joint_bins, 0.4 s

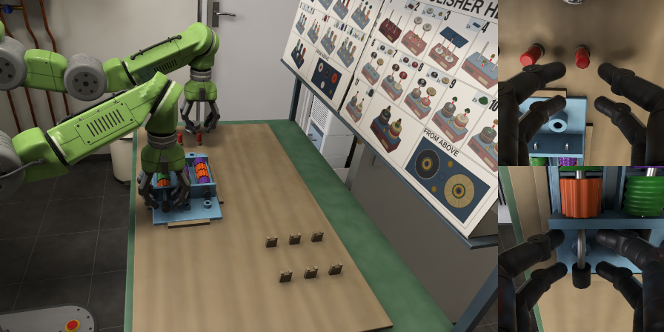R joints -23 -15 78 46 54 -139 75, 474 -34 53, 0 0 -100, 100 2 0, 27, tips 19 -22 146, 18 22 147, -18 22 146, -18 -22 146. L joints 7 18 47 49 61 -149 -126, 592 264 84, 0 0 -100, 100 0 0, 28, tips 18 22 147, 18 -22 146, -18 -22 147, -18 22 146. Torso joints 724. Base. Camera 460 -701 582, 25 80 -54, 97 -24 9

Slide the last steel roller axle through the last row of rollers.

144 116 135 135 130 125 117 57 128 128 128 128 128 128 128 128 128 128 128 128 128 128 128 128 128 128 128 56 128 128 128 128 128 128 128 128 128 128 128 128 128 128 128 128
